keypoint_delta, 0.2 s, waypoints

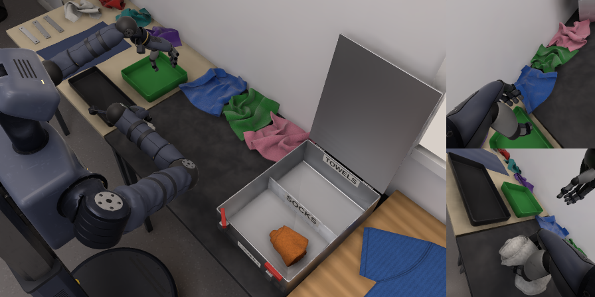R -335 1177 1006, 0 100 0, 24 0 97, 17, tips 15 30 125, 21 63 126, 4 61 125, -13 56 122, -28 57 109. L -235 1063 1220, 1 100 0, -93 1 -37, 50, tips 15 -14 124, 21 -79 125, 4 -80 125, -12 -80 122, -28 -81 110. Base. Camera 2062, -1 79 61, 100 1 0

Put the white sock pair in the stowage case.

R531477479502501513494501486t500504499i500499499m500500500r500499500l501500500 L500499499496501499504501502t500500500i500500500m500500500r500500500l500500500 B500500500
